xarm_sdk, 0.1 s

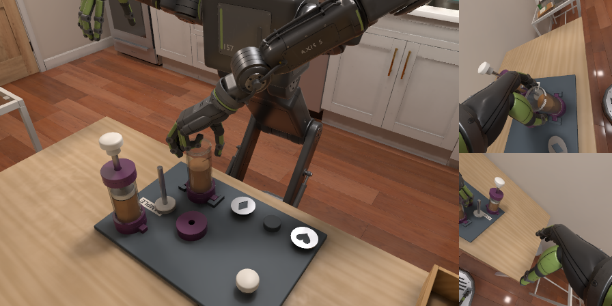R 355 -208 324, -1 0 -100, 100 0 -1, 96, tips 15 -12 123, 21 106 124, 4 106 125, -13 107 122, -28 104 102. L 448 104 144, 0 -1 -100, -49 87 -1, 66, tips 15 -6 124, 24 -87 126, 6 -87 126, -10 -40 66, -21 -39 59. Base. Camera 935 500 615, -66 -43 -61, -55 84 0
right.set_servo_cartesian([354.5, -207.9, 323.5, -179.6, 0.0, 90.0])
right.set_gripper_position(850)
right.move_thumb(15.0, -12.0, 123.1)
right.move_index(21.1, 105.6, 124.2)
right.move_middle(4.0, 106.3, 125.3)
right.move_ring(-12.5, 106.7, 121.6)
right.move_little(-28.1, 104.4, 102.2)
left.set_servo_cartesian([447.8, 103.5, 143.7, -179.4, -0.1, -150.7])
left.set_gripper_position(582)
left.move_thumb(15.0, -6.3, 124.5)
left.move_index(24.0, -86.7, 125.6)
left.move_middle(5.8, -87.4, 125.7)
left.move_ring(-9.6, -40.0, 66.1)
left.move_little(-21.5, -38.5, 59.4)
base.move(0.0, 0.0, 0.0)

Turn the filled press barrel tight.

right.set_servo_cartesian([355.8, -209.2, 322.9, -179.6, 0.0, 90.0])
left.set_servo_cartesian([447.9, 102.5, 143.3, -179.8, -0.1, -141.3])
left.set_gripper_position(579)
left.move_thumb(14.7, -5.7, 124.5)
left.move_index(24.0, -86.5, 125.6)
left.move_middle(5.8, -87.3, 125.7)
left.move_ring(-9.6, -40.0, 65.8)
left.move_little(-21.1, -38.6, 58.8)
base.move(-0.2, 0.1, 0.0)
